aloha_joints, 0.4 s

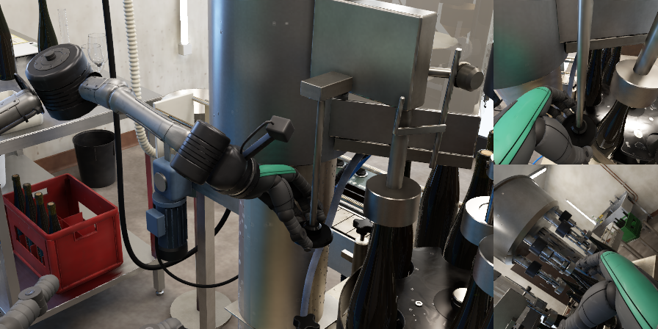R joints 39 10 19 136 46 -83 83, 455 -207 1392, 49 87 6, 87 -49 5, 96, tips 15 -12 123, 21 106 124, 4 106 125, -13 107 122, -28 104 102. L joints 121 36 -111 89 -118 85 -40, 639 208 1206, 57 -15 -81, -26 -96 0, 57, tips 15 -10 125, 21 -82 125, 4 -83 126, -12 -77 122, -27 -80 109. Torso joints 330. Camera 563 -542 1680, -2 89 -45, 100 3 1
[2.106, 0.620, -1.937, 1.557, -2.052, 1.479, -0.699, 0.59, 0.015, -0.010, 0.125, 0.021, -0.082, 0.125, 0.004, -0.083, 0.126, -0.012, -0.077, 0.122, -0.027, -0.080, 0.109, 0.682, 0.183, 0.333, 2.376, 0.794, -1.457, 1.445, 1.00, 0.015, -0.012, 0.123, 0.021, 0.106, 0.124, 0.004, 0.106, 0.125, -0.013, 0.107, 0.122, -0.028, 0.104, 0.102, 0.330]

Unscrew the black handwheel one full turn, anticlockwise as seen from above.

[2.099, 0.589, -1.935, 1.526, -2.041, 1.519, -0.653, 0.39, 0.018, -0.046, 0.117, 0.020, -0.061, 0.121, 0.004, -0.069, 0.123, -0.012, -0.075, 0.122, -0.027, -0.077, 0.109, 0.682, 0.183, 0.331, 2.375, 0.793, -1.456, 1.445, 1.00, 0.015, -0.012, 0.123, 0.021, 0.106, 0.124, 0.004, 0.106, 0.125, -0.013, 0.107, 0.122, -0.028, 0.104, 0.102, 0.330]
